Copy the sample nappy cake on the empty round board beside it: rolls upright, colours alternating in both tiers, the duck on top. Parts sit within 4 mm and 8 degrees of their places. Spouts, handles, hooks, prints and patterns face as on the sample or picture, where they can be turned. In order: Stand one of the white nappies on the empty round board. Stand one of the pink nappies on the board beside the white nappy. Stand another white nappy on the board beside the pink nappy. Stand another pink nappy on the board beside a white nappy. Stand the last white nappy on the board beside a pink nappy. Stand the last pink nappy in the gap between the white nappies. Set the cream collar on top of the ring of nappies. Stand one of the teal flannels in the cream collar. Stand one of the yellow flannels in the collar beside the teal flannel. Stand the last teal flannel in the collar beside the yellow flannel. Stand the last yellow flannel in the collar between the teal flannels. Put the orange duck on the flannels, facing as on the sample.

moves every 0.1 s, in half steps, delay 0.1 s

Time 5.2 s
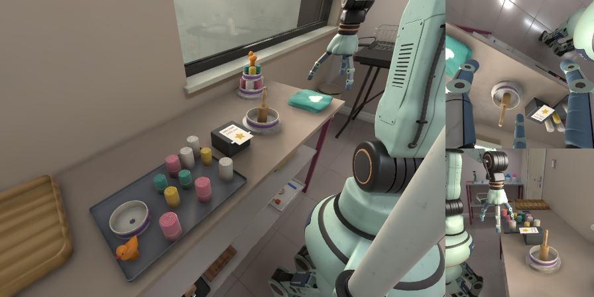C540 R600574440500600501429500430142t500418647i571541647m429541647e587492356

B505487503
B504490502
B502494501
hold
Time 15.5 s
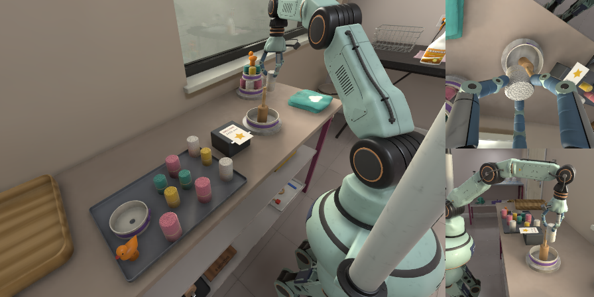C540 R552587485496599488422489438041t500471646i526514646m475514645e573527408

R500550500
R500534500501500498500
R500524500
R498518499
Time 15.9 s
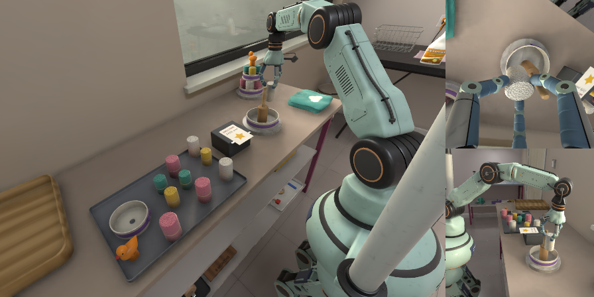C540 R552597485497599488422491438041t500471646i526514646m475514645e573527408

R499518497
R500522500
R500528500
R500536500
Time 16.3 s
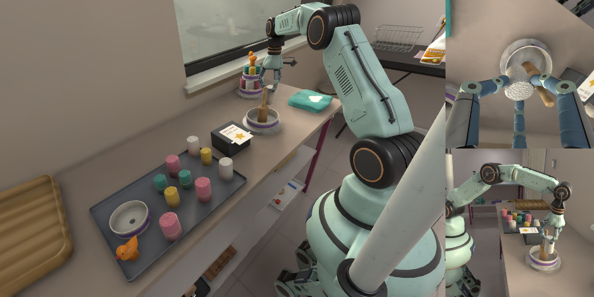C540 R552601485497599488422491438041t500471646i526514646m475514645e573528409

R500542500
R500542500
R500540500
R500540500
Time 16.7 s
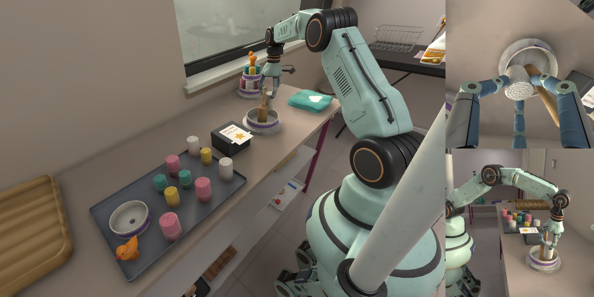C540 R552610485497599488422491438041t500471646i526514646m475514645e572530410

R501538498
R501532498
R500524500
R500516500
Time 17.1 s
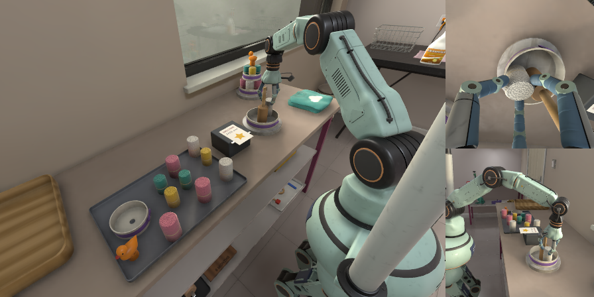C540 R552618484497599488422490438041t500471646i526514646m475514645e572532412

R500510500
hold
hold
hold
